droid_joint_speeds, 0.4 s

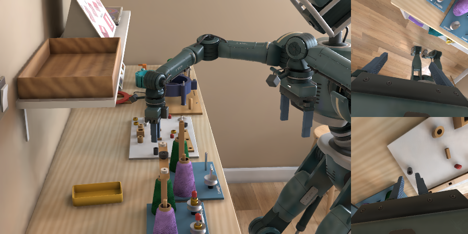R joints 94 36 -106 74 -83 78 -115, 560 -233 78, 0 0 -100, -48 -88 0, 31. L joints 127 71 -93 125 -61 109 -122, 307 286 301, 0 0 -100, 0 -100 0, 110. Torso joints 338. Base. Camera 962 1451 830, -25 -90 -36, -96 27 0

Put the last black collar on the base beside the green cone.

[-0.06, -0.01, -0.01, -0.03, -0.02, -0.05, -0.02, 0.72, 0.00, 0.00, 0.00, 0.00, 0.00, 0.00, 0.00, 0.00, 0.000, 0.000, 0.000, 0.000]
